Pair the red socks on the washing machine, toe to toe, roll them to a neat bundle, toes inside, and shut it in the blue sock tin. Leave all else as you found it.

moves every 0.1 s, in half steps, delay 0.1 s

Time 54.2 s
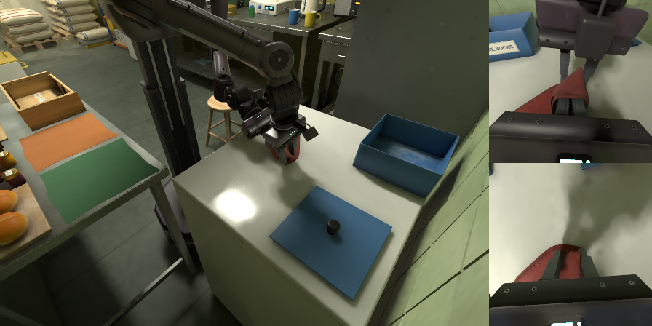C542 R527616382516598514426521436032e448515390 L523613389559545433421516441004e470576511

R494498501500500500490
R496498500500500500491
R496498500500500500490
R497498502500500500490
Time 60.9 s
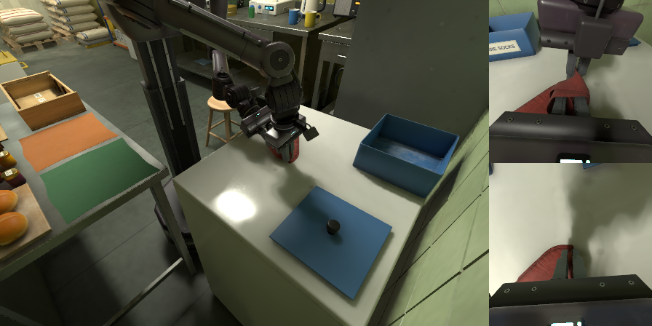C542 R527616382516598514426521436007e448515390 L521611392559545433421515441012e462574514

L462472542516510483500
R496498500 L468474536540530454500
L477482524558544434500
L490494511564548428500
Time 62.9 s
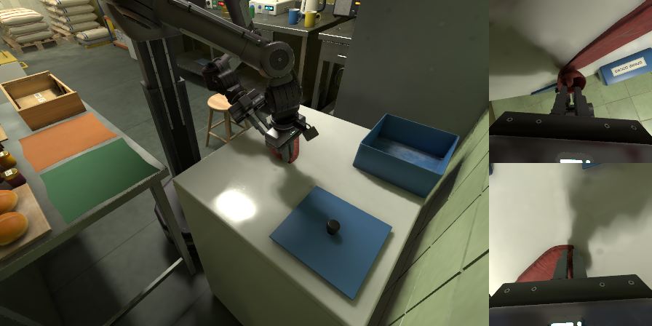C542 R527616382516598514426521436007e448515390 L513605401559546433577444530012e503570515

L497498499564548428500
L497498499564548428500e533494477
L496498500564550428500
L497498499563550426500
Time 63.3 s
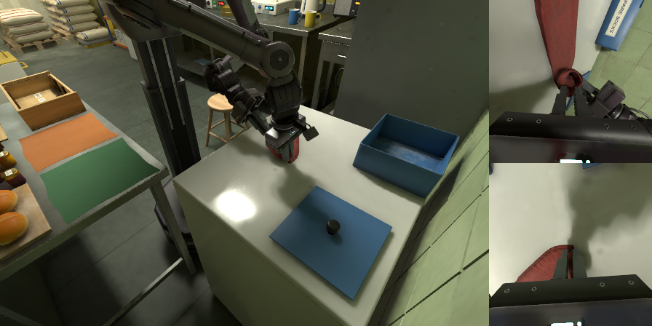C542 R527616382516598514426521436007e448516390 L513605401559546433535411470012e510569511

L498498501563548426540e512496488
L498498501564548428540e497502499
L496500500564550428540
L496500500563550426540
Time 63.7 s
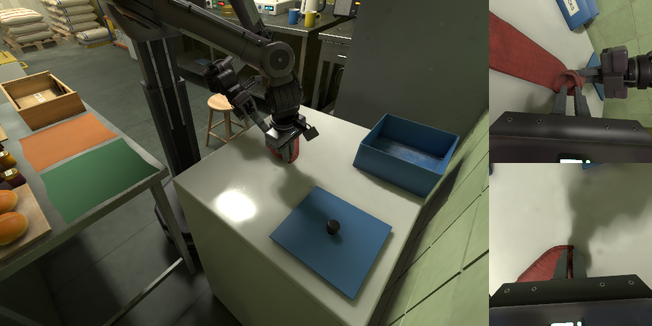C542 R527616382516598514426521436007e448515390 L513605401559546433471435430024e512568510

L498498501563548426540
L497498499564548428540
L497498499550538444537
L498498501523518472500
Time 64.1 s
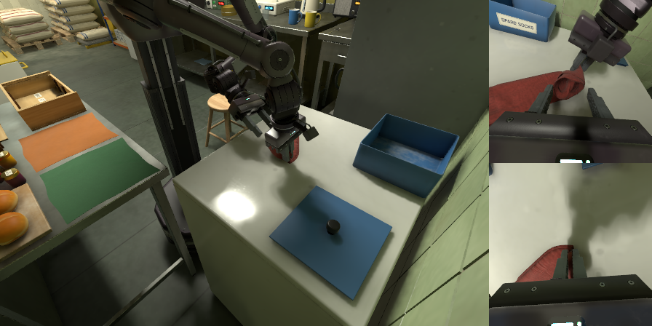C542 R527616382516598514426521436007e448515390 L513605401559546433424504435082e515567507

L497498502506504494500
hold
hold
hold
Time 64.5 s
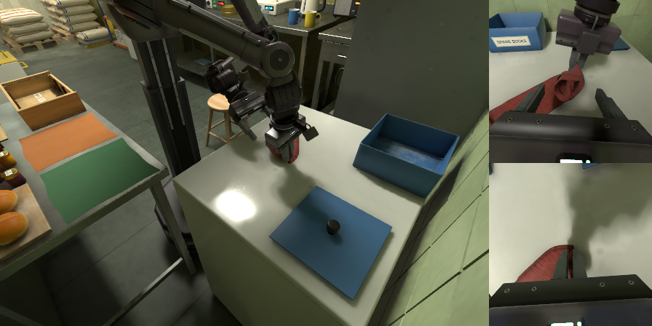C542 R527616382516598514426521436007e448515390 L513605401559546434423508437090e515567506

hold
L505506490
L515512479
L522518468
L525522464
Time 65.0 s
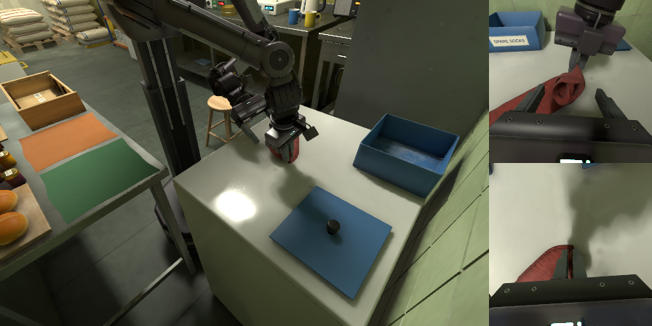C542 R527616382516598514426521436007e448515390 L517609396559546434423508437090e516567504

L522522463
L516518465
L508512471
L504508479
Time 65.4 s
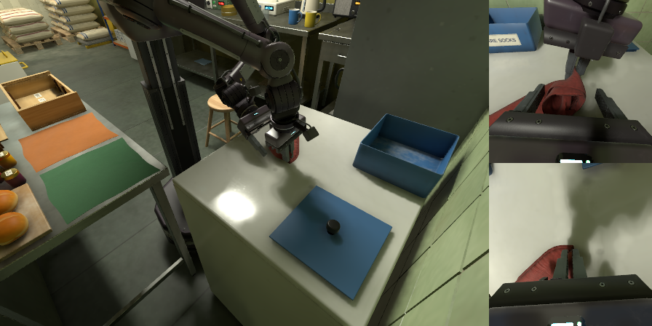C542 R527616382516598514426521436007e448515390 L521613389559546434423508437090e516567500

L500504488
hold
hold
L498498501499500498460
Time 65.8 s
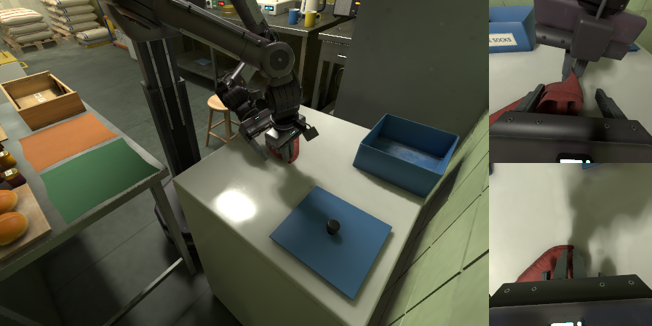C542 R527616382516598514426521436007e448515390 L521613387559546433423508437090e516568499

L498498501500500500460
L497498502500500500460
hold
hold
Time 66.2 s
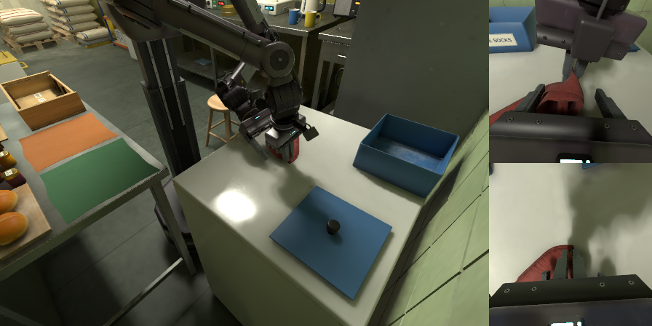C542 R527616382516598514426521436007e448515390 L521613388559545433423508437075e516568499

L497498499500500500460
L497498499500500500460
L497498499500500500460
L497498499500500500490
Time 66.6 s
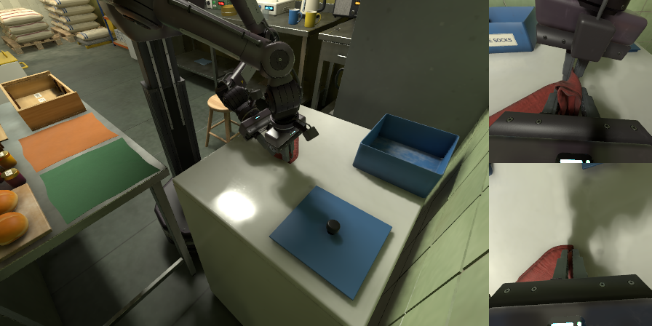C542 R527616382516598514426521436007e448515390 L521613388559546434423508437012e516568499

L497498499500500500491
L497498499500502500495
L497498499500502500495
L497498499499500498495
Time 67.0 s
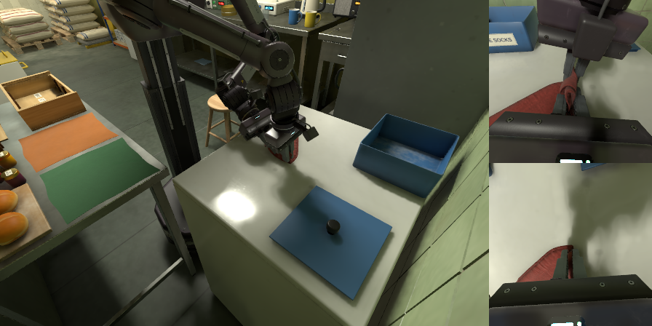C542 R527616382516598514426521436007e448515390 L521613388559546433423508437020e516567500

L496498498499500498490
L496498498500500500494
L496498498500500500495
L497498499500502500495
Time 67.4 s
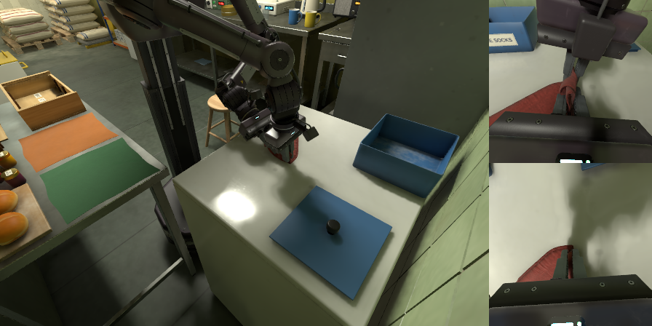C542 R527616382516598513426521436007e448515390 L521613388559546434423508436010e516568499

L497498499500502500495
L497498499500500500494
L496498498500500500495
L496498498499500498495
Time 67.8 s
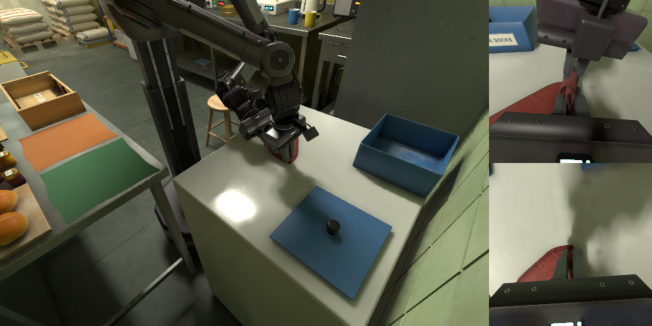C542 R527616382516598513426521436007e448515390 L521613388559546434423508437010e516568499

L497498499499502498495
hold
hold
hold
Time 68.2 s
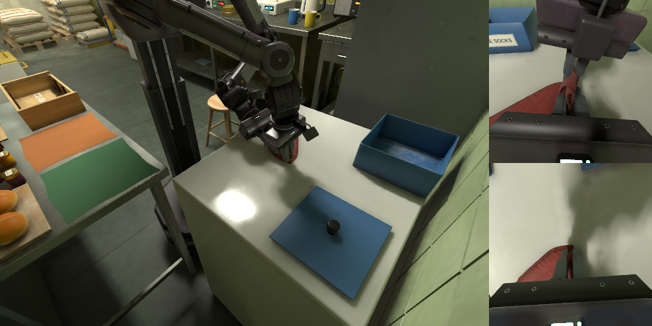C542 R527616382516598514426521436007e448515390 L521613388559545433423508437010e516568499

hold
hold
hold
hold
R496498505500500500521
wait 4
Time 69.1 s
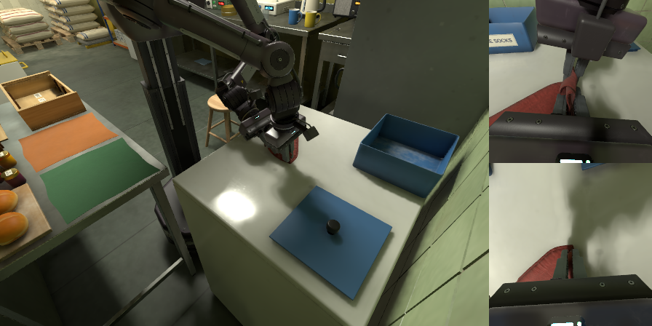C542 R527616382515598513426520436011e448515390 L521613388559545433423508437010e516568499

hold
hold
hold
R493488497
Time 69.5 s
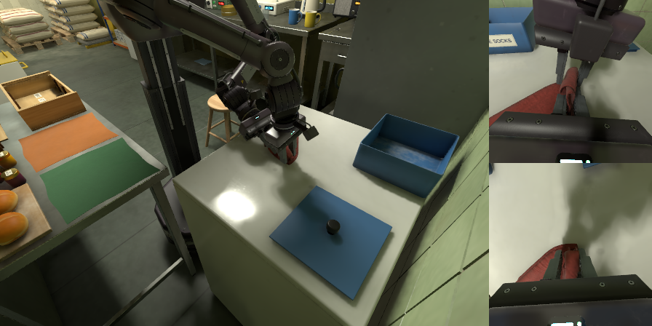C542 R527616382515598514426521436028e448515390 L521613388559545433423508437010e516568499

R490466495
R487446494
R485434491
R485438491501498497489 L497494502490490511500
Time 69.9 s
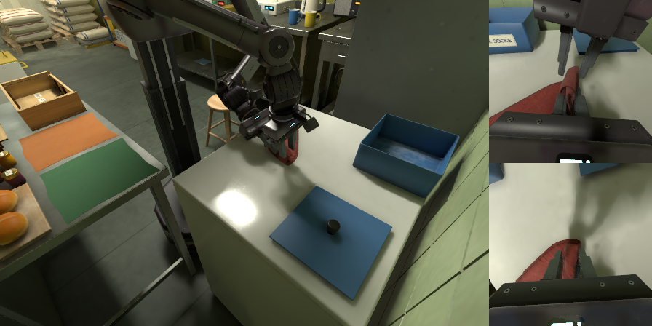C542 R525606381516598513426521436028e445508384 L521613388559545433423508437010e516568499

R485458491505494492500 L499484506470470532500
R482474490509490485487 L499476510452452548500
R480476486514486477500 L500474512444440553500e447526486
R475472482515482472500 L497476511438432552500e416534479
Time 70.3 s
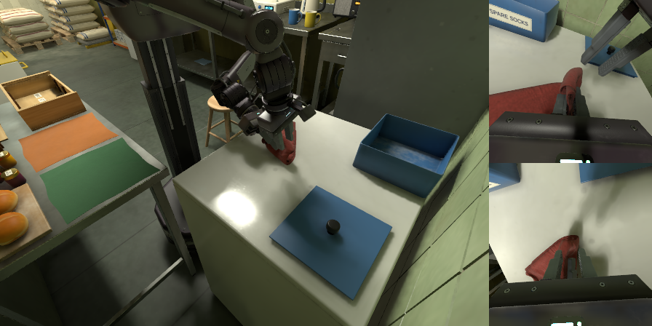C542 R522598378527594523436535432015e435503373 L522608389567544440458457420010e508572499

R474470481516480469500 L497480511436426549500e365542479
R476472484515480472500 L501486516436424544500e329534478
R478476488513484476500 L503490520432424539500e320512467
R485482491509488480500 L504492521429426534500e353494459
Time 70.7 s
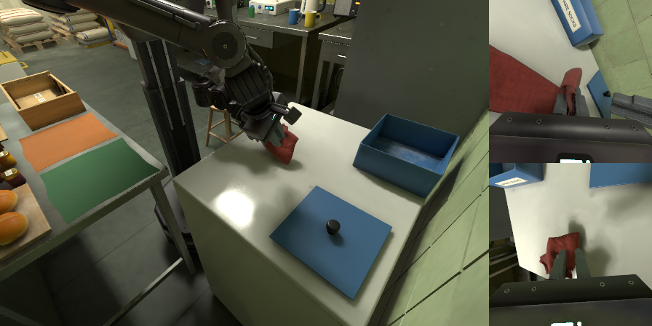C542 R517593374540585535453552429015e420504363 L522606392579544458513420441010e475578494

R491488496507492489500 L502492522426432532500e437492454
R497494499504496495500 L505488523421438528500e497498464
L507484524419444524500e506500480
L507484526418452522500e499500498
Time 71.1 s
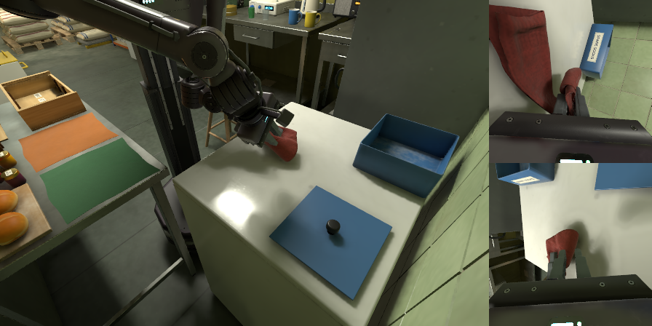C542 R516592373543581540459557429015e416504361 L523604397587542473545411508009e467577488

L502482527417458521500e491500512
R499496506 L502486527417462521500
R502498511e509496504 L503492524418464522500
R508500521 L504498521419464524500
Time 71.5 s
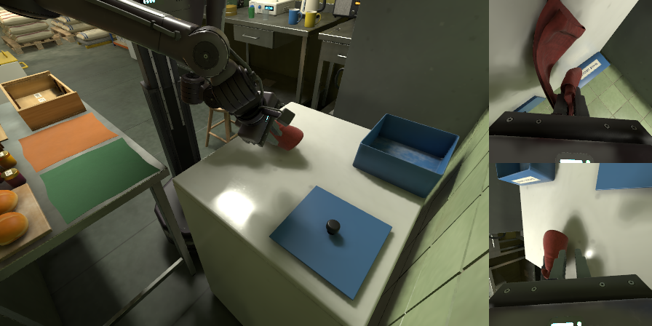C542 R516591374543581540458557429015e417504361 L524601402588539474545444569009e464577493

R516500537 L503506520420462526500e491496512
R524502554 L501510516419462529500e494492509
R531506570 L501514516419462529500e495496510
R536510581 L502518518419462529500e491498512
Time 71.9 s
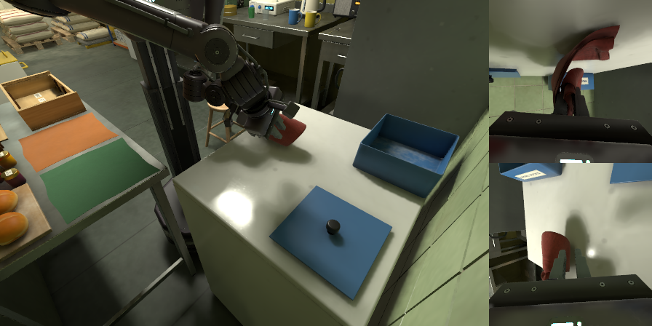C542 R522592385543581540458557429015e421504364 L524604405587542475526505597009e462576496

R537516587 L502520518420462526500e487498513
R536520586 L503518520420460526500e492498514
R533522576 L501518521419460524500e493498516
R529524562 L502518522421462520500
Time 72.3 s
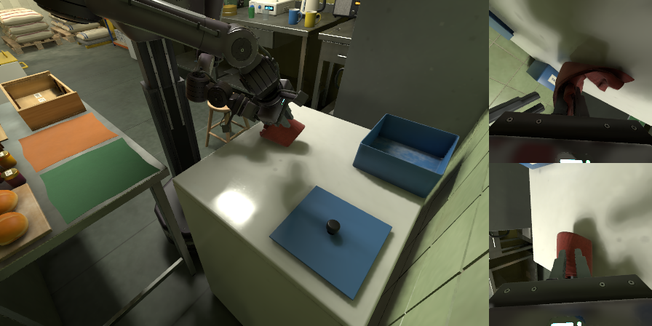C542 R530597403543581540458557429015e430509370 L525608409587543475492562578009e460576500

R520522544 L501516521425464516500e489496516
R508530525 L501512516442472512500e499498510
R501548509 L500506507469486507500
R497558502
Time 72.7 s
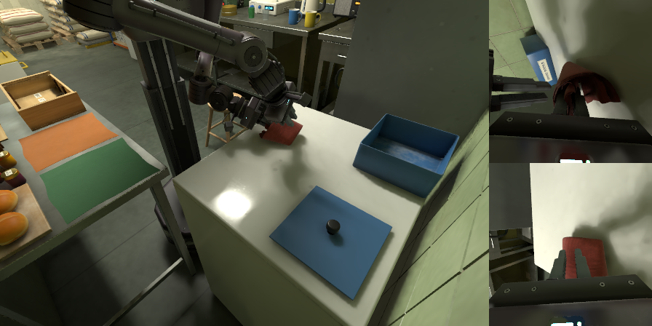C542 R533605409543581540458557429015e435515374 L525611413588541474473586544009e458575503

R497554502 L498498501
R498544501
R497532502
R495522503500500500500
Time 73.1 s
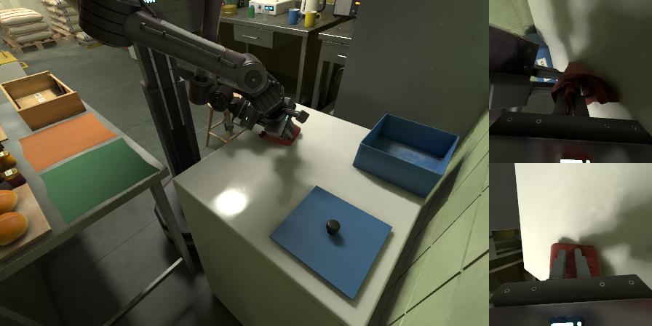C542 R533615409543581540459557429015e436521377 L525611413588541475472586544009e458575503

R496512500
hold
hold
hold
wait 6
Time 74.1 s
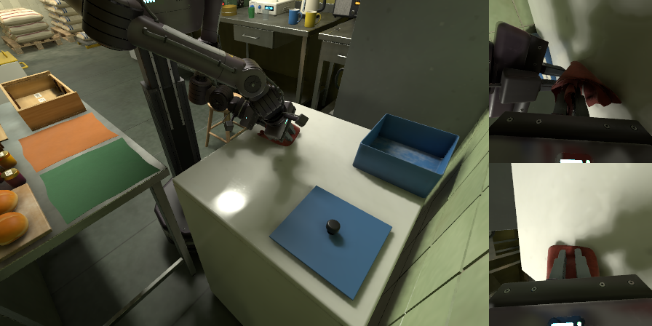C542 R533616409544581540459557429015e436522377 L525611413588541475472586543009e458575503

hold
R495508503
R495510503
R495508503
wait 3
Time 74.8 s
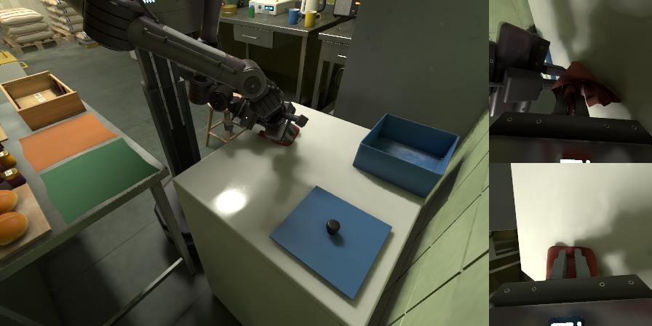C542 R533616409544581540459558429015e436522378 L525611413588541475472586543009e458575503

hold
hold
L500498500499500498515
hold
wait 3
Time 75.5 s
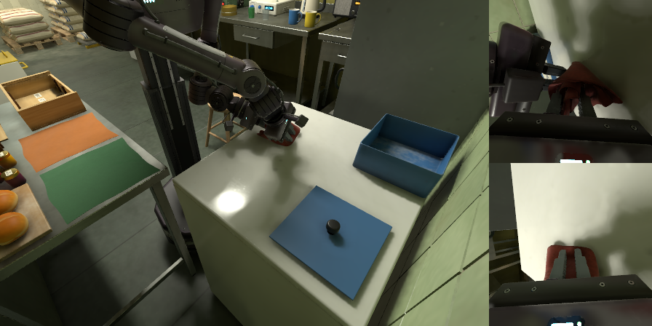C542 R533616409544581540459557429015e436522378 L525611412588540475473586543024e458575503

hold
L495496503
L481490507
L465484512
L453478515e491496512
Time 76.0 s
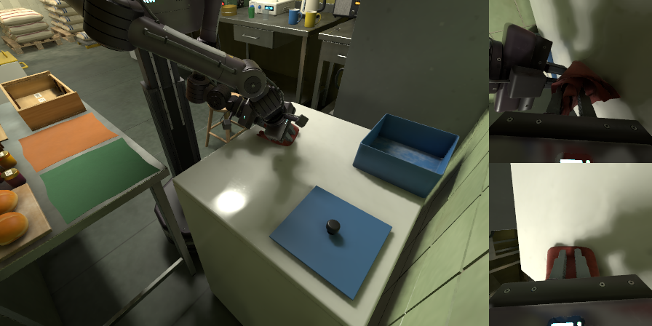C542 R533616409544581540459557429015e436522378 L521609414588540474473586543024e456574504

L450476514e495498510
L455480514e497498507
L462482511510506496500e492494510
L478488506538524489500e484490519
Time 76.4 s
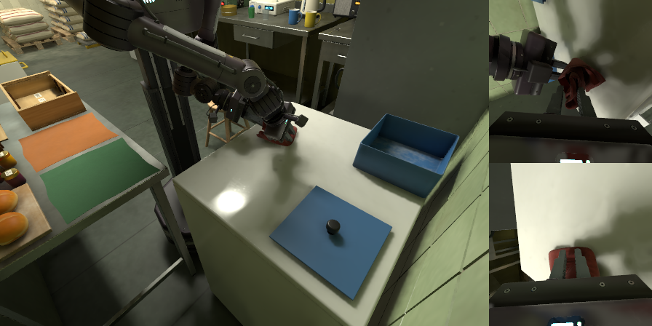C542 R533616409544581540459557429015e437522378 L511604416588540474475585546024e455573507

R494502501 L489492502563544480500e481488530
R494482501 L494490499576556475500e487486541
R496460500 L496488498579564472500e517494546
R493438497 L495488496578568471500
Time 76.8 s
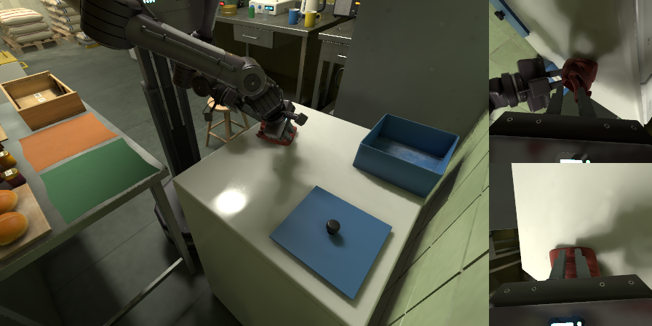C542 R533612409543581540459557429015e435519376 L510603416582543462514549586024e454571516

R487432494 L497486495577572469500
R480442491500502500500 L497486495575572466500
R473458486497504499500 L500486496571574463500
R463474478497506499500 L502486496570574462500
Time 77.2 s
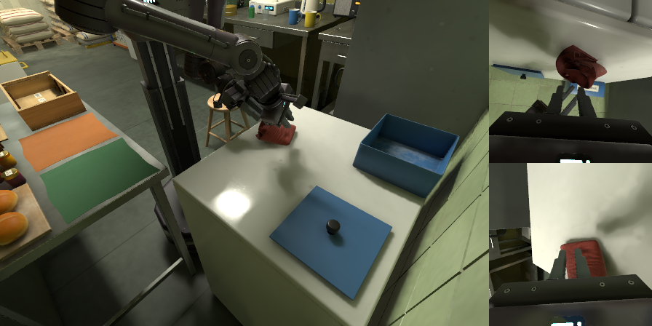C542 R528599406545581538457556429015e430512370 L510599415566552445571482568024e468571525

R451484469496510500500 L504486500569572460500
R433486456491514501500 L507488500568570458500e569498502
R417480445488518500500 L509488499568570458500e566502490
R400478437488520500500e405466460 L510492501567568456500e557504479
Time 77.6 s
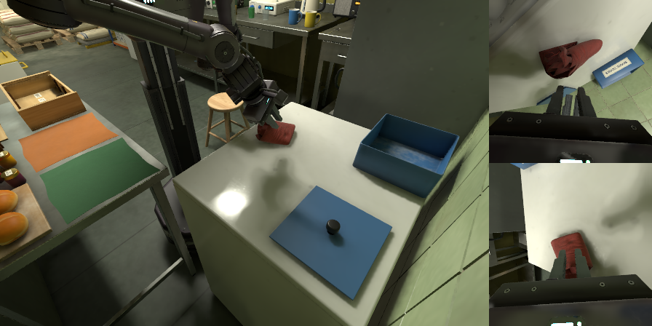C542 R512596396548584526449551431015e415507361 L512597415553563443578438503024e484570527

R389476430487522501519e392464465 L514494503564566456500e528506485
R380472423485526502500e381466475 L515496502564564459500e549508465
R375472422484526501540e374468486 L515500505562564460513e551508457
R376472421484526501540 L518502503559566462500e533510461
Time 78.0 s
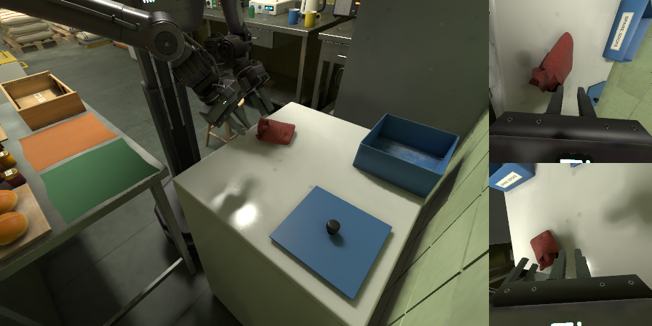C542 R489591381551585509437545436015e389499355 L515597415548572450547430446024e494571521

R393476432487524501540 L514502503550560467500e541504460
R440488464492512502540 L507500503528534480500e572488465
R485498491497502502540 Le589474473
R504500502499500503540 Le589466476
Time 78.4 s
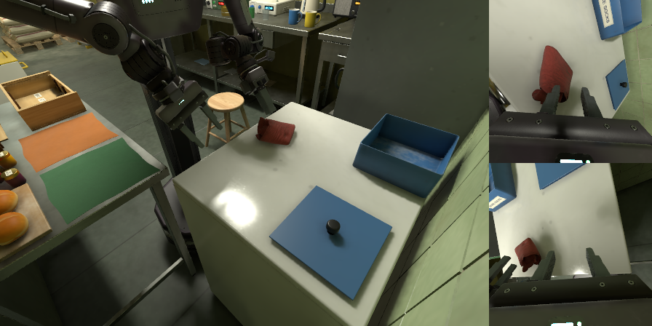C542 R475587371551586498430540441056e373497356 L517597415546576454518441421037e508569515

R504500502501500502540 Le581462479
R501498502500500500539 Le570458480
Le563458485
Le552460489
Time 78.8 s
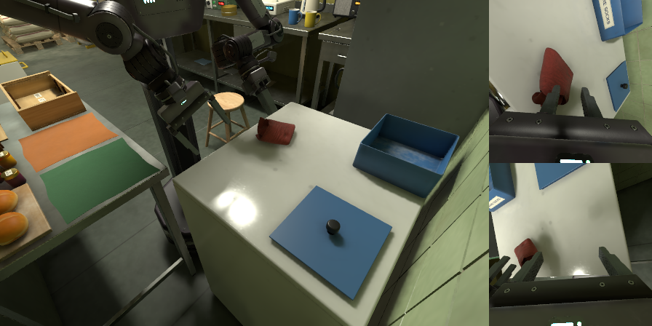C542 R476587371551586498430540441110e374496356 L518597415546576454519441422037e524560511

L497496502e540464496
Le533468503
Le524472509
R496498500 L496496500502502499540e517476516
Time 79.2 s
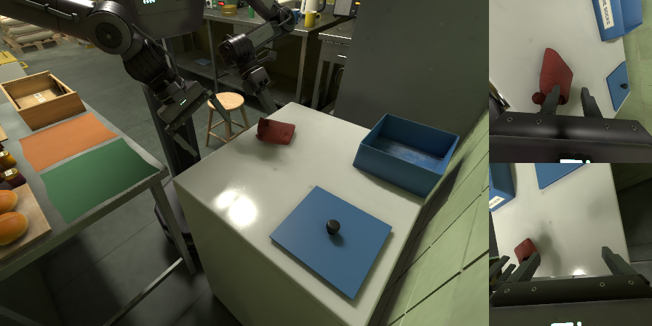C542 R476588371551586498430540441110e374497356 L518597415546576454519441422037e533552511

R464492480496508500500 L497498502517522490540e492496533
R425482454490516499500 L502498503536546478540
R410478445488518500500 L503498505545562470540
R415480449488518500500 L503500505547568466540
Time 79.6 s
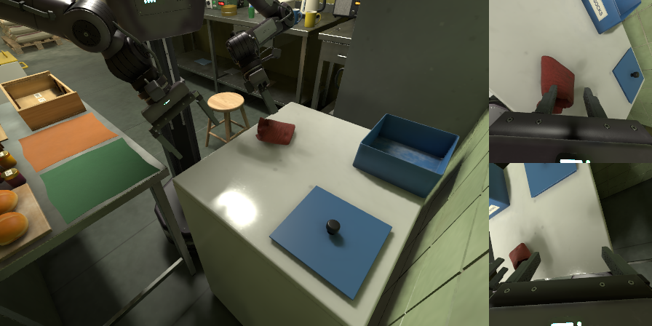C542 R463585363550586489425537445110e359496360 L519597416544579458486460409061e528553519

R435484460491514501500 L505502504549570465540
R457492472496510500500 L508500502547570466534
R479496485 L506500501532550476500
R492498495498502501500 L502500503514522489500
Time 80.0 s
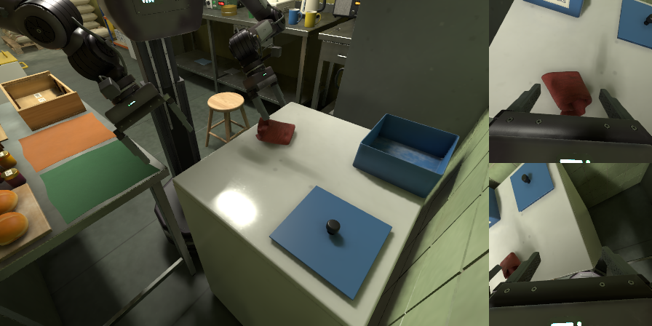C542 R452582356549585481421535450110e348498365 L521597416545582464439498421110e524556521

hold
hold
hold
L498500501
R499498503
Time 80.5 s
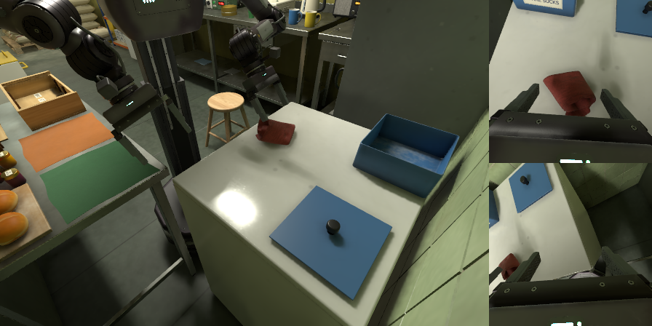C542 R452582356549585481420534450110e348498365 L521597416545582464437500422110e524556521

R502498503
hold
hold
hold
L496504500500490500500
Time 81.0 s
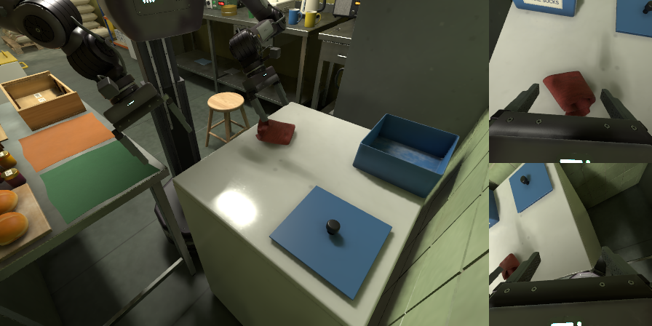C542 R453582356549585481420534450110e348498365 L521597416545582464437500422110e524556521

L491510501500478500500
L489518497498466501500
L486524497498454501500
L483524499500450500500
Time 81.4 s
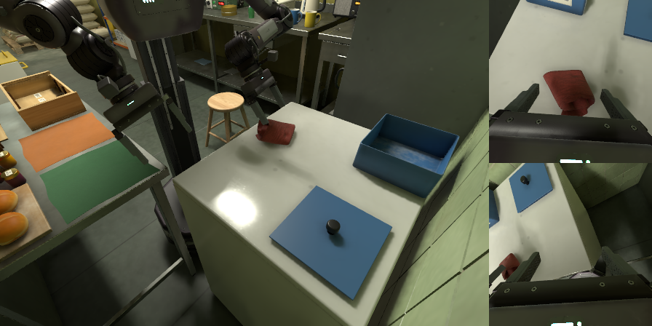C542 R453582356549585481420534450110e348498365 L519601415551582473454500411110e532553507

L483526499500452500500
L488530500501460502500
L498532501501470502500e482520464
L512536500498482501500
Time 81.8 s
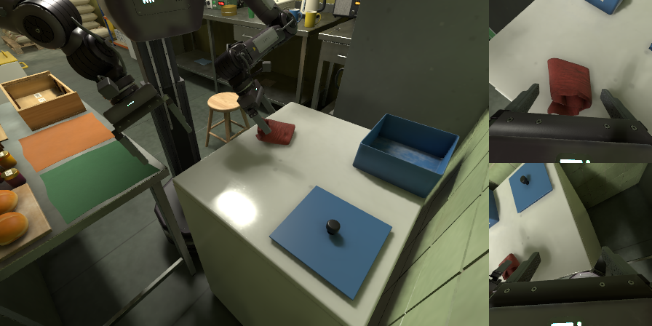C542 R453582356549585481420534450110e348498365 L517607415557582492486500401110e530557495

L519540500
L520540502
L515534502
L507522500
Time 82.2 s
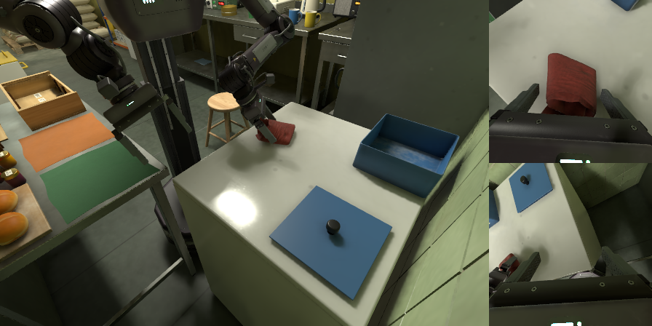C542 R453582356549585481420534450110e348498365 L521616414557582495491500400110e528559497

L502512499500500500460
L501504502500500500460
L499500503500500500460
hold
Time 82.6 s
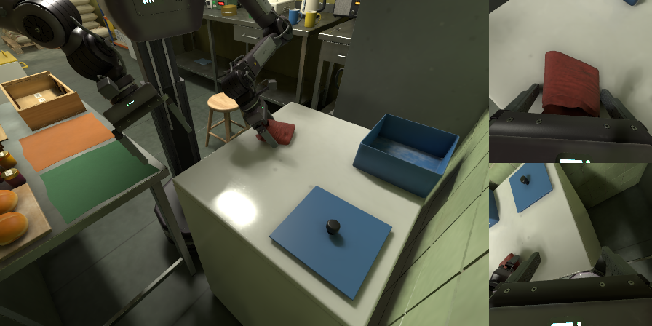C542 R453582356549585481420534450110e348498365 L521618414557582495491500400107e528559497

L499500503500502500460
L501500502500500500460
L501500502500500500490
L501500502500500500490
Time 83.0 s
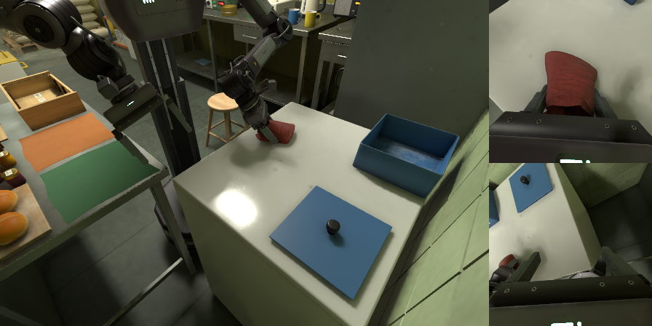C542 R453582356549585481420534450110e348498365 L521618414557582495491500400070e528559496

L499500503500500500490
L499500503500500500490
hold
hold
L499500503500500500490
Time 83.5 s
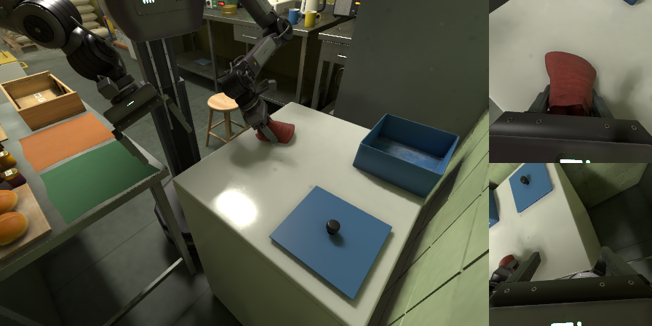C542 R453582356549585481420534450110e348498365 L521618414557582495491500400061e528559496

L499500503500500500490
L499500503500500500490
hold
hold
L501500502498500501490
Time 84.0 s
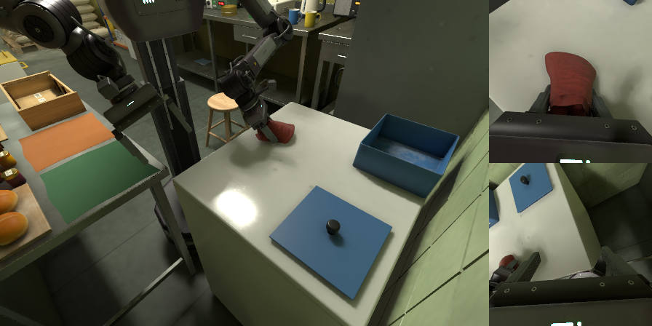C542 R453582356549585481420534450110e348498365 L521618414557582495491500400050e528559496

L502500503500500500490
L501500502500500500493
hold
hold
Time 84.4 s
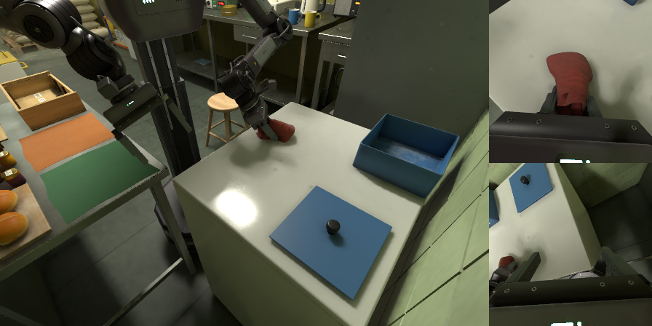C542 R453582356549585481420534450110e348498365 L521618414557582495491500400037e528559497

hold
hold
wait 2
L503488501
L506476499
